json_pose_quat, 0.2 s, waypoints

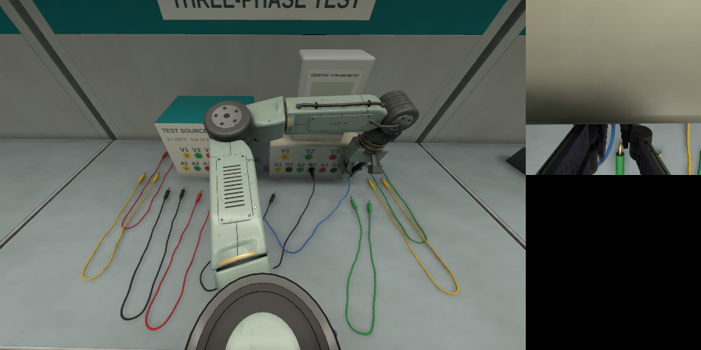R 657 -293 65, 21 -1 -98, -3 -100 0, 11. Base. Head 0 46. Camera 236 0 487, 70 0 -72, 0 -100 0
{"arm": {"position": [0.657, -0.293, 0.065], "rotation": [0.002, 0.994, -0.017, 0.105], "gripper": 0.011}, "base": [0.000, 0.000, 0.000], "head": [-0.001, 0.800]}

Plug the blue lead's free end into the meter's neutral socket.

{"arm": {"position": [0.656, -0.293, 0.065], "rotation": [-0.001, 0.994, -0.016, 0.107], "gripper": 0.021}}
